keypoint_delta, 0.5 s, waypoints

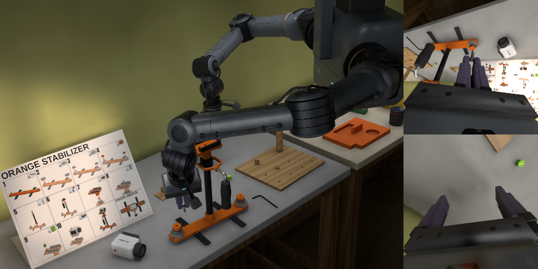R -9 945 1797, 0 100 0, 16 0 -99, 94. L -101 821 1208, -5 90 43, -98 5 -21, 9. Base. Camera 1049, -3 46 89, 100 6 0

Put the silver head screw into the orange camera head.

R500500500 L533413545495413599487414593 B500500500
